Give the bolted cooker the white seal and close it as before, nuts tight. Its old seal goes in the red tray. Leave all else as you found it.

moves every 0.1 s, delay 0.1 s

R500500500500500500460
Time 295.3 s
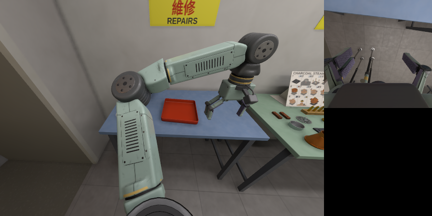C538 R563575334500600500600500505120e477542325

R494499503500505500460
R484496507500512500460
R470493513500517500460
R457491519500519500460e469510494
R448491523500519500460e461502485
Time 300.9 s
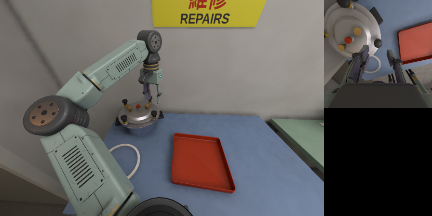C538 R489574365500600500591500458048e436548301

hold
hold
R500509500
R501519501
R501527501500499500500
R500528501
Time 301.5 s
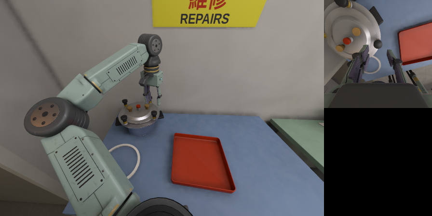C538 R489578365500600500591500458048e435550301

R500523500
R500515500
R500509499
R500505500
hold
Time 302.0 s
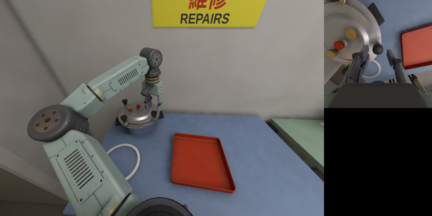C538 R489588365500600500591500459048e432556301

R500502500
R500501500
hold
hold
R500507500
R500514499500499500500
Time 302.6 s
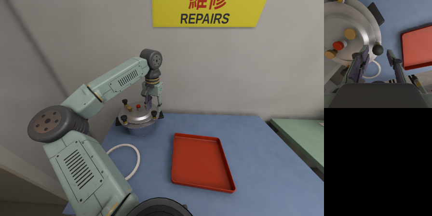C538 R489589366500600500591500459048e432556301

R499516499
R500512500
R500508500
R500506500
hold
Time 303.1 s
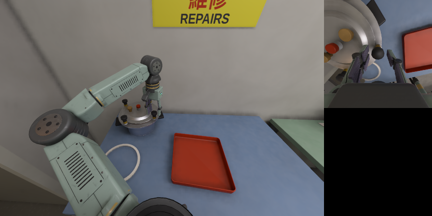C538 R489595365500600500591500460048e431559301

hold
R500500500500500500475
hold
hold
hold
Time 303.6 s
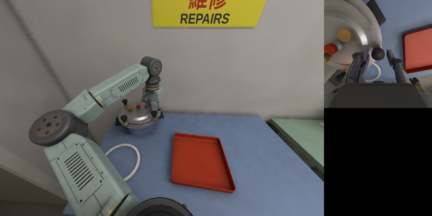C538 R489596365500600500591500460044e431560301

hold
hold
hold
hold
hold
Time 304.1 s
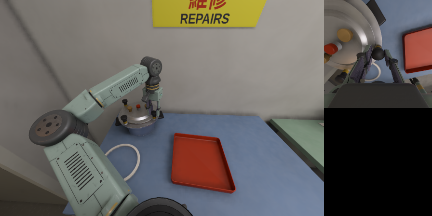C538 R489596365500600500592500460032e431560301

hold
R500499499500501500500
R500499497500502500500
R500499494500504501500
R500499491500505500500
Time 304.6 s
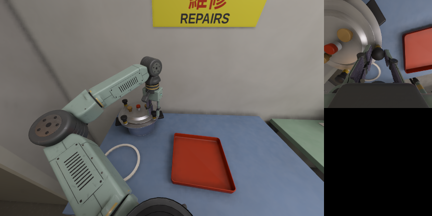C538 R489596365500600500591500459032e430560300

R500499489500506500500e496494492
R500499487500506500500e495490489
R500499486500507500500e496488489
R500499486499506500500e496491490
R499499487499506500500
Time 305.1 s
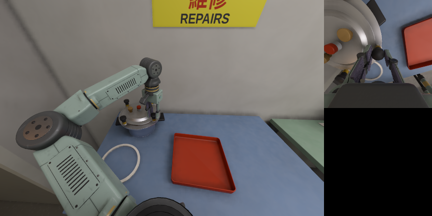C538 R489596360500600500587500450032e428557297

R500499489500505500500
R500499492500504500500
R500500495
hold
hold
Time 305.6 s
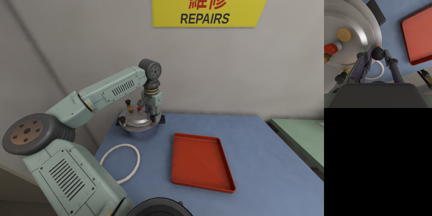C538 R488596356500600500583500444032e426557293

hold
R500500500499477500500
R500500501499454500500
R500500501500443500500
R500500501500442500500e505476491
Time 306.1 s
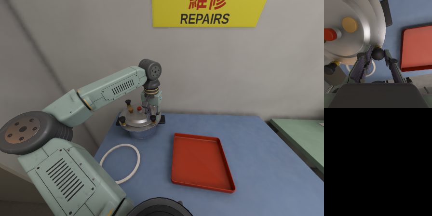C538 R488596356500600500598500481032e427554293

R500500501500442500500
R500500501500441500500e503490497
R500500501500442500500
R500500501500441500500e500502502
R500500501500443500500e501499501
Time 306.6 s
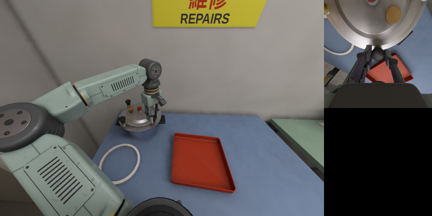C538 R488596356500600500567500575032e428546289

R500500501500442500500e499504502
R500500500500441500500e500501501
R500500500500442500500e499504502
R500500500500443500500e500500500
R500500500500441500500e500502501
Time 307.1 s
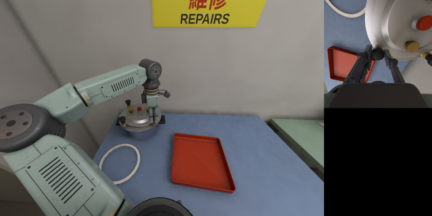C538 R488596356500600500471500596032e428547290

R500500500500441500500e501498500
R500500501500443500500e500501501
R500500500500442500500e501498500
R500500501500441500500e500502501
R500500501500442500500e501499500
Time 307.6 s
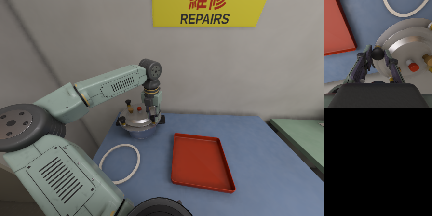C538 R488596356500600500403500523032e428547290

R500500501500441500500e500502501
R500500501500441500500e500498499
R500500501500442500500e500501501
R500500501500442500500e500498499
R500500501500442500500e500501501
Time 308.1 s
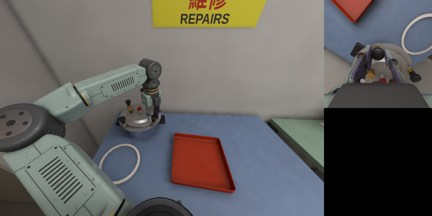C538 R488596356500600500430500428032e428546290

R500500501500442500500e501498500
R500500501500442500500e500502501
R500500501500441500500
R500500501500445500500e504487495
R500500501500465500500
